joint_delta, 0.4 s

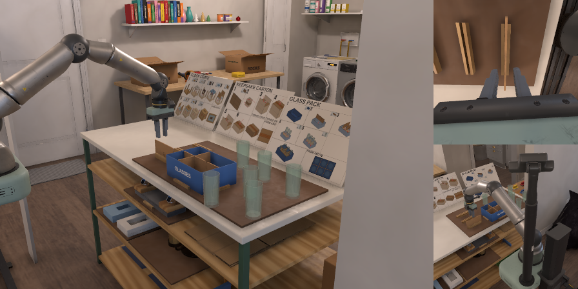R joints -3 52 -1 69 1 59 85, 689 22 128, 0 0 -100, -99 -11 0, 26. Torso joints 586. Base. Camera -101 -1390 614, 58 75 -32, 79 -61 -1

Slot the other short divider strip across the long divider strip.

R488510489499510491560500 B500500500
